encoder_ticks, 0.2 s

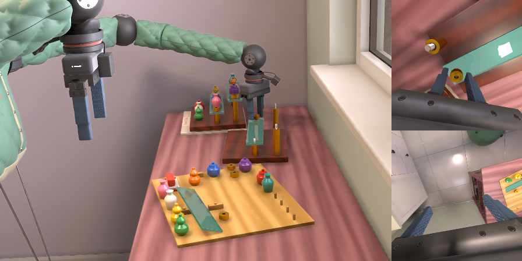R joints 145 87 -121 123 -75 109 -143, 524 -525 1180, 0 0 -100, 0 100 0, 110. L joints 86 60 -98 82 90 -78 156, 846 545 846, 0 0 -100, -71 -70 0, 37. Torso joints 635. Base. Camera 755 -1461 1463, -6 95 -31, 100 4 -7
3700,3039,671,3443,1200,3283,425,110,3025,2732,938,2976,3068,1156,3825,37,635,0,0,2048

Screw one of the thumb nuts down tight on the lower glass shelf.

3697,3043,668,3447,1195,3278,424,110,3022,2731,935,2977,3062,1165,3888,37,641,0,0,2048
